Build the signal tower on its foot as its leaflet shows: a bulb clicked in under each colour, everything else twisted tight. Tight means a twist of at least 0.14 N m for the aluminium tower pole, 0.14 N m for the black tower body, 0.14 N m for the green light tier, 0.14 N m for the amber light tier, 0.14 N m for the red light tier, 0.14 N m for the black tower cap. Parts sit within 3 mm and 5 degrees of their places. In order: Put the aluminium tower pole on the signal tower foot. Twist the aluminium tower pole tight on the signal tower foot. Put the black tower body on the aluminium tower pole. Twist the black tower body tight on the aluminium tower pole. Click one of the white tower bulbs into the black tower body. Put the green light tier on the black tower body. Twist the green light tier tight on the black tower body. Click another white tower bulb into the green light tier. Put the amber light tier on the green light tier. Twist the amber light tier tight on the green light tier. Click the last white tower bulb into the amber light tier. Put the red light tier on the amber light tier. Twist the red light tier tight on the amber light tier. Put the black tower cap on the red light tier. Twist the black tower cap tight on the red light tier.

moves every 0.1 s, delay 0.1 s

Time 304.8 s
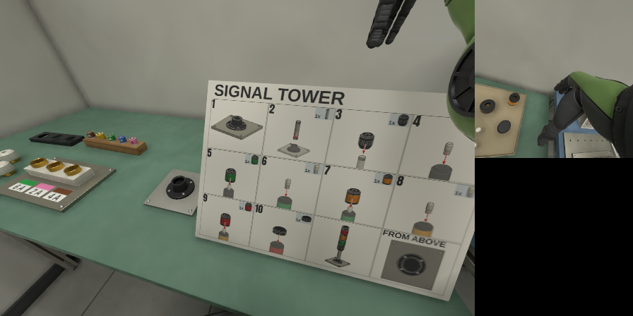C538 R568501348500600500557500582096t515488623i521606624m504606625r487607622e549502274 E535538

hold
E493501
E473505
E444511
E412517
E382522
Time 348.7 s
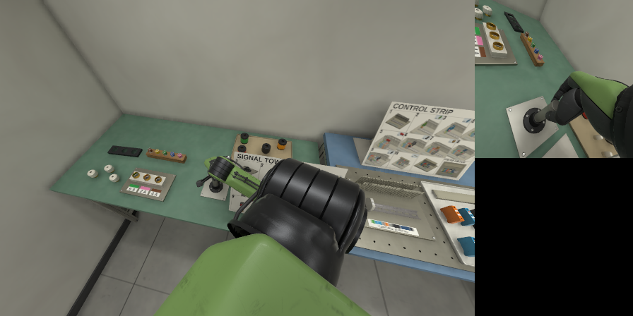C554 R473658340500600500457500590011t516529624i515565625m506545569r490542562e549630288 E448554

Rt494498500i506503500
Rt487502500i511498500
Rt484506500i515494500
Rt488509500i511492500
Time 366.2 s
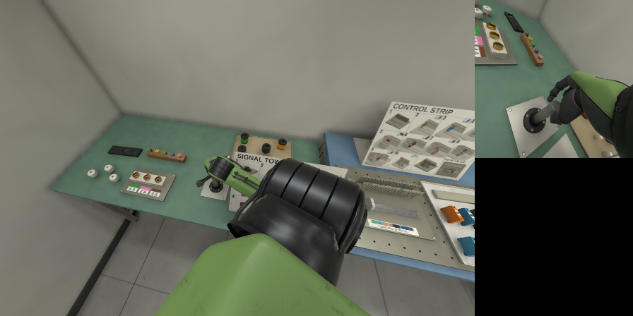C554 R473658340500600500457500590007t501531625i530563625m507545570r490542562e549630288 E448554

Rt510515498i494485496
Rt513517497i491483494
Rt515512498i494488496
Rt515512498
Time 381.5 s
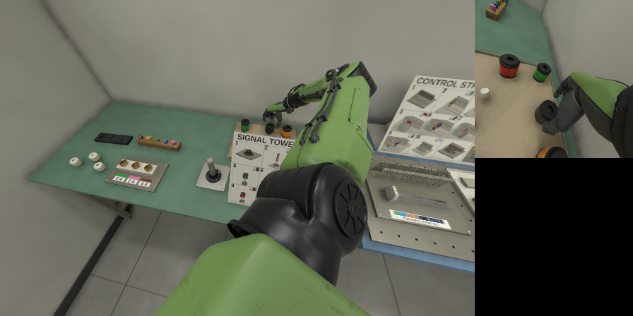C554 R546645411498600497428501570041t515508624i515585625m506543575r490540566e568554340 E448554

R499509499502505498500t500503500i500498500
R499503500501502499500t500505500i500495500r500500499
Rt500499500i500502500r500499500
R500500500t500499500r500499500
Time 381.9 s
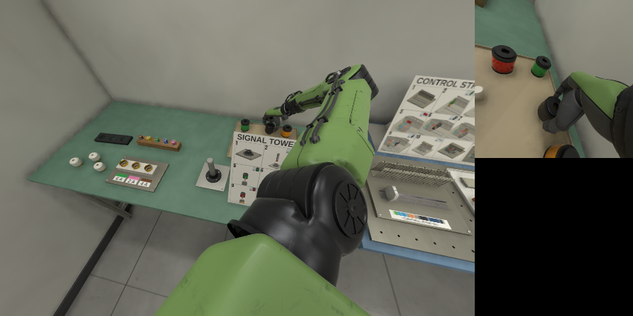C554 R545649411500600500433500574034t515513624i515580625m506543574r490540566e569554340 E448554

Rt500502500i499496500m500500501r500500501
Rt500505500i500495500
hold
Rt500504500i500495500
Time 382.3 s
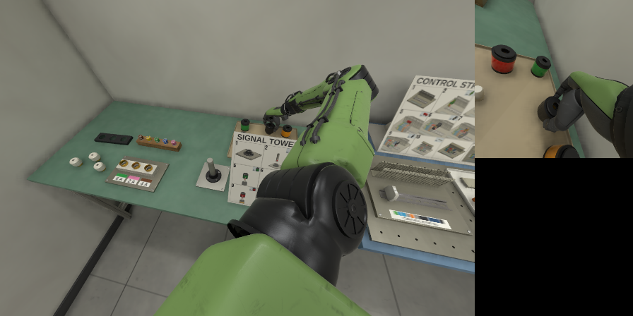C554 R545649411500600500433500574031t515515624i515578625m506543575r490540566e569554340 E448554

Ri500496500m500500499r500500499
Rt501509499i501490499m500500497r500500497
Rt502516497i502484497
Rt502517497i502483497m501500497r500500497
Rt501518497i501482497m501500497r500500497
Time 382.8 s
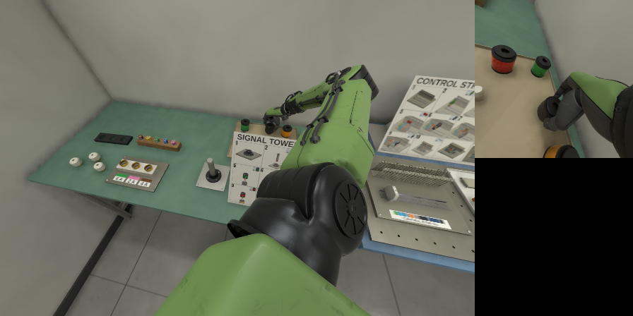C554 R545649411500600500433500574028t515517624i515576625m506543572r490540564e569554340 E448554

Rt501518497i502482497m500500497r500500497
Rm500500497r500500497
Rm500500497r500500497
hold
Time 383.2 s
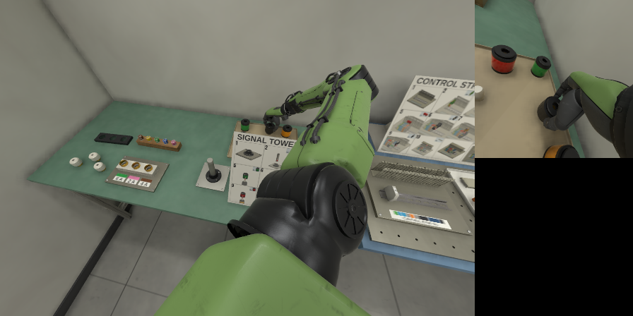C554 R545649411500600500433500574028t515517624i516576626m506543568r490540560e569554340 E448554

R500499500m500500497r500501497
R500495500e500496500
R500488500m500500497e500488500
R500479499m500501498r500501499e500481500
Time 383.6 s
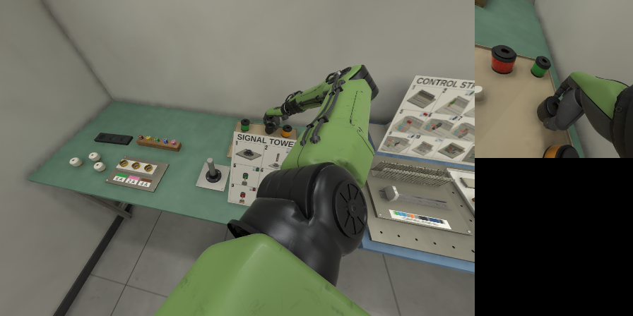C554 R545649411500600500433500574028t515517624i516576626m506543565r490541557e569553340 E448554

R500473499e499477501
R500470499e499475501
R500472499m500501499r500501499e499476501
R500474498e500477500
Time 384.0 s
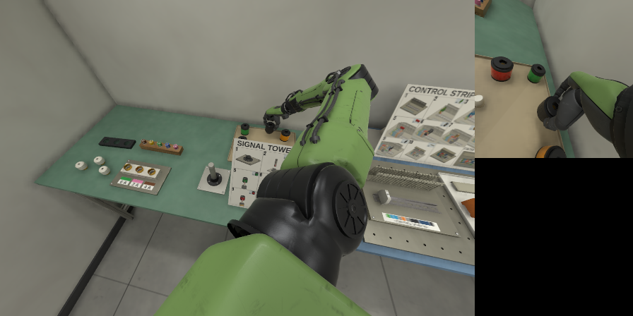C554 R546648412499600499432500574028t515517624i516576626m506544563r490542556e568553340 E448554

R500475497e500477500
R500477497e501478500
R499483497e502480499
R499491498
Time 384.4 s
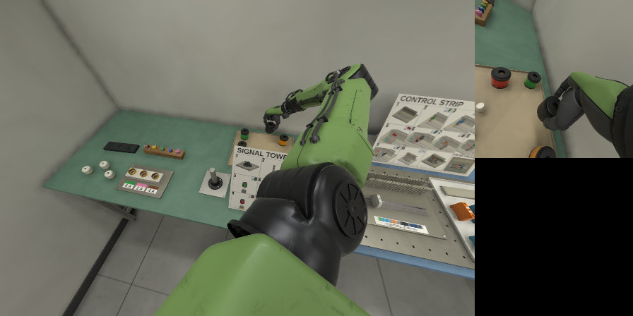C554 R546648412500600499432500574029t515517624i516576626m506545563r490543556e569553340 E448554

hold
hold
hold
hold
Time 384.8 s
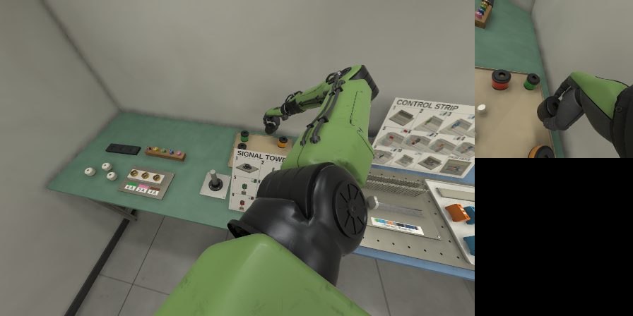C554 R545649411500600500433500574029t515517624i516576626m506545563r490543556e569554340 E448554

R487500501503503501500
R472500503506505502500
R459499502509507502500
R454496499511509502500
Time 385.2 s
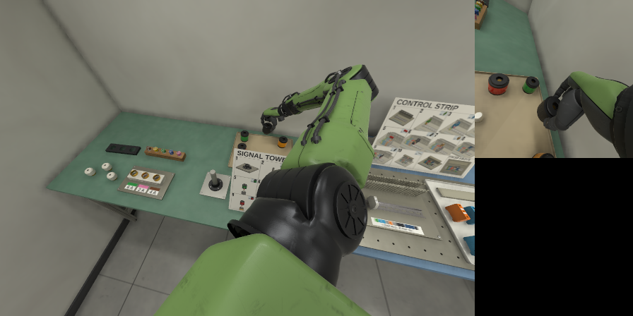C554 R538649412498600505436495577029t515517624i516576626m506545563r490543556e568554340 E448554

R452492495512510503500t503518497
R454487491512509504500
R456483488511509504500
R458478484511509504500
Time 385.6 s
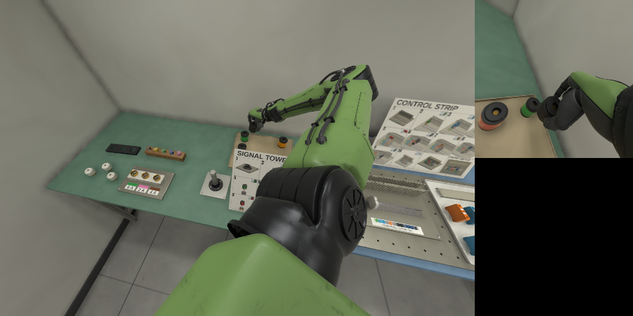C554 R519645411496597522448479583029t516516624i516575626m506545563r490543556e570554340 E448554

R460473480511509504500
R463469476510508504500
R466468471508507505500
R470469467507506505500
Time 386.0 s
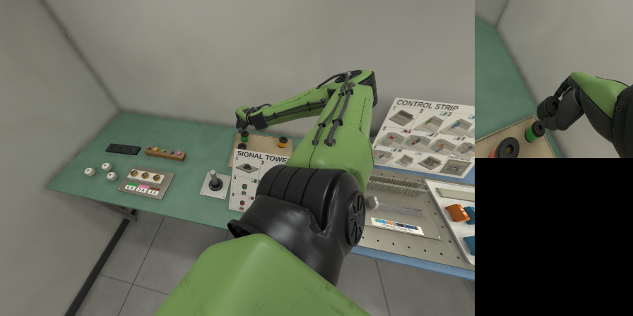C554 R502634402495593536460465584029t516516624i516575626m506545563r490543556e571557338 E448554

R474472462505504504500
R476475458503503504500
R478479454501500504500
R479484452499498504500
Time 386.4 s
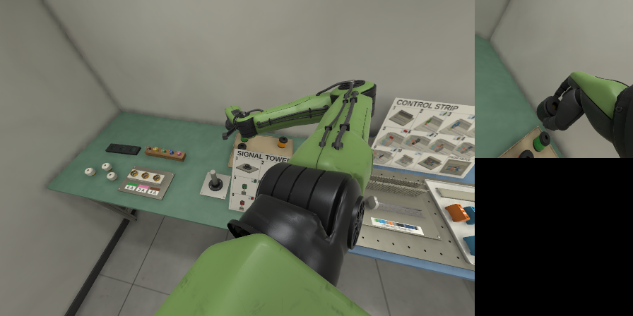C554 R491623386491590542467457584029t516516624i516575626m506545563r490543556e574566335 E448554

R479491452498495504500
R478499452496493504500
R480509453494491504500
R482518455493492503500
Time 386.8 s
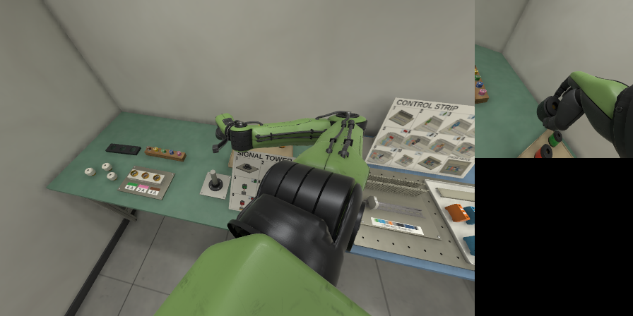C554 R482620366483591538463459583029t516516624i516575626m506545563r490543556e574588325 E448554

R484523462492495501500
R484523469492499499500
R485520475490503496500t500518497
R487516477488506493500
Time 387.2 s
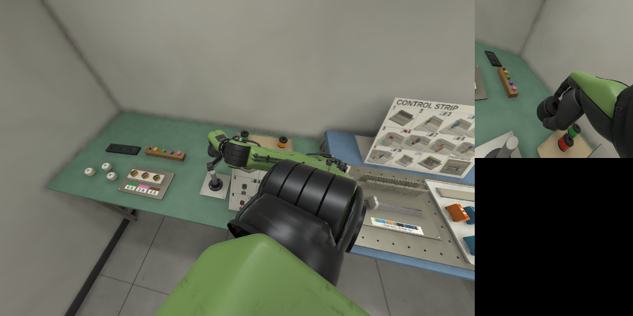C554 R475629351481595526459468586029t516516624i516575626m506545563r490543556e563616306 E448554

R493513479486507492500
R498510481486507491500
R501509486488506492500
R501508491491505494500
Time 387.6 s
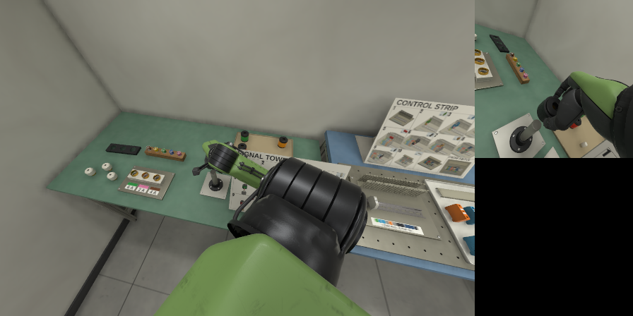C554 R473634342494599508465490593029t515516624i516575626m506545563r490543556e545628298 E448554

R501507497494503496500
R500505500496502497500
R500503501
R500502500499501499500
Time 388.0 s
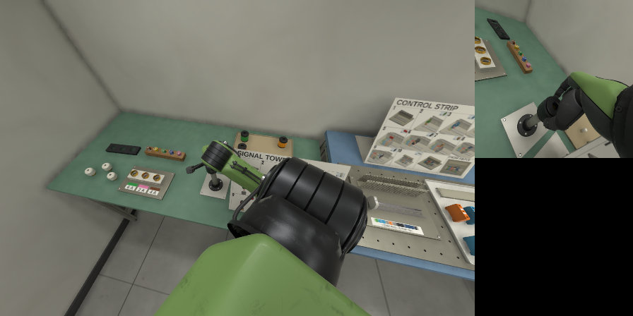C554 R474637341499600501469499595029t515516624i516575626m506545563r490543556e541629297 E448554

hold
hold
hold
R499501500500499500500
R498502500
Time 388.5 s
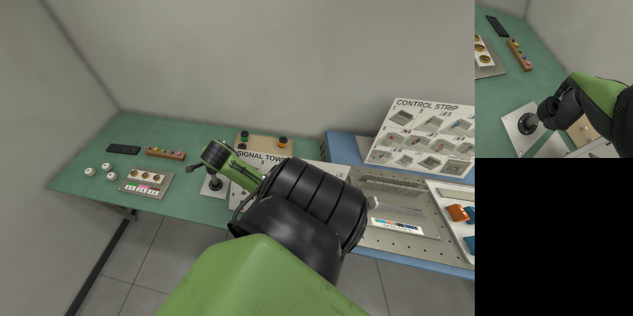C554 R474637341500600500469500595029t515516624i516575626m506545563r490543556e541629297 E448554

R499504500500499500500t502518497
R500505500
R500506499500499500500
R500506499
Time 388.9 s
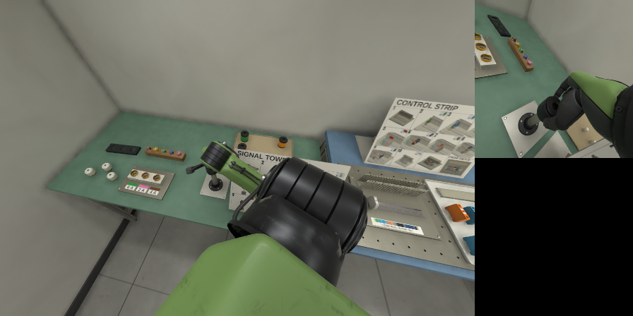C554 R474639341500600500468500595029t515516624i516575626m506545563r490543556e542629296 E448554

R500505499500499500500
R500505500500499500500
R499504499
R500502499500499500500
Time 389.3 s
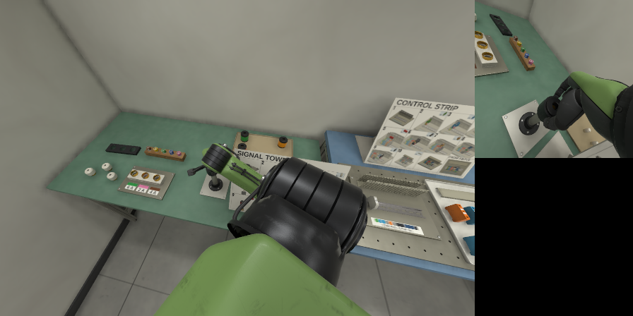C554 R473641341500600500467500594029t515517624i515576626m506545563r490543556e543629295 E448554

R500502499
hold
R499502499
hold
Rt501511498i501489498m500500501
Rt501500500i501500500m500500502r500500502
